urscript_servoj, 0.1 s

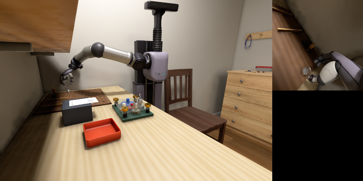R joints 146 69 -128 82 -72 75 88, -108 -665 858, 0 0 -100, 30 -95 0, 36, tips 12 15 104, 20 64 105, 5 64 105, -8 33 55. Torso joints 645. Base. Camera 945 -478 1043, -92 32 -25, 33 95 0
servoj([2.5499, 1.2049, -2.2276, 1.4297, -1.2484, 1.3084, 1.5286])
rq_move(140)
set_thumb([0.012, 0.015, 0.104])
set_index([0.020, 0.064, 0.105])
set_middle([0.005, 0.064, 0.105])
set_ring([-0.008, 0.033, 0.055])
set_torso([0.645])
set_base([0.000, 0.000, 0.0000])

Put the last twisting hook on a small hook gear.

servoj([2.5495, 1.2069, -2.2065, 1.4329, -1.2471, 1.2905, 1.5170])
set_thumb([0.013, 0.015, 0.104])
set_base([0.000, 0.000, 0.0001])
